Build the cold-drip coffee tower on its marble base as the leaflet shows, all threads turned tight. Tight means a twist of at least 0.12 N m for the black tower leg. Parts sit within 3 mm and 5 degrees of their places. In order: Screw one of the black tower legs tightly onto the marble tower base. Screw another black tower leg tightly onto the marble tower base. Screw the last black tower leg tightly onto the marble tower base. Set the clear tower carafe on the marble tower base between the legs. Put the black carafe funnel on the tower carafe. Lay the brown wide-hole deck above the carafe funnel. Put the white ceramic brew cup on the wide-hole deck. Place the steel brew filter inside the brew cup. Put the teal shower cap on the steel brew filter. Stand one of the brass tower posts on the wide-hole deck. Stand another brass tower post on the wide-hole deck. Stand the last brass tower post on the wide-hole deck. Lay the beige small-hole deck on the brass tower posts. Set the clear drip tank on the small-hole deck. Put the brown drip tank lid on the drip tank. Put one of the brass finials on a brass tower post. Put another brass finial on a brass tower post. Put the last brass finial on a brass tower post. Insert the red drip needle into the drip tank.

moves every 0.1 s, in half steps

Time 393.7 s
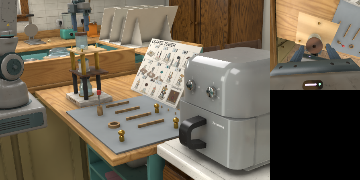C516 R436547680499600500577501437070e380475613

R535468473500510500470
R563484455500514500500
R581498439500516500500
R592524431500520500500
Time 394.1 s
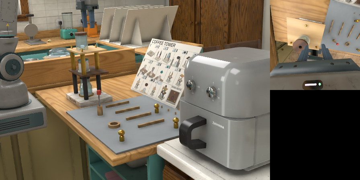C516 R449544670499600500571501429040e382475612

R595550430500522500500
R595574430500524500500
R594586432500524500500
R591592432499524499500
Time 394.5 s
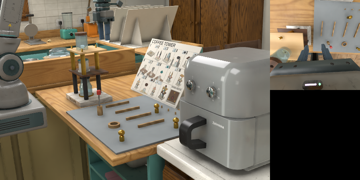C516 R468559656499600501558501419040e391477616

R589594433499524499500
R591596435500526497500
R591594435501526499500
R591594435500524500500
